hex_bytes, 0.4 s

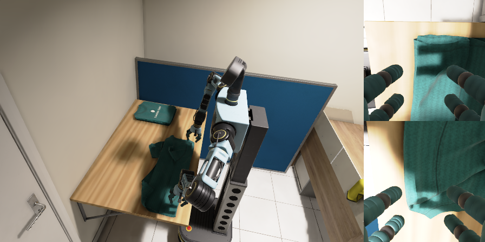R 174 1154 1238, -14 99 3, -98 -15 13, 47, tips 18 -31 131, 19 32 131, -19 31 131, -19 -31 131. L 66 1154 705, -16 99 -4, -97 -15 19, 46, tips 18 31 131, 19 -31 131, -19 -32 131, -19 31 131. Base. Camera 1259, 5 62 78, 100 -8 0

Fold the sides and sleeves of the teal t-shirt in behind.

7926E481A7B17FA87494E8008008008008008008008008008008008007C27558277B27747E896C800800800800800800800800800800800800800800800
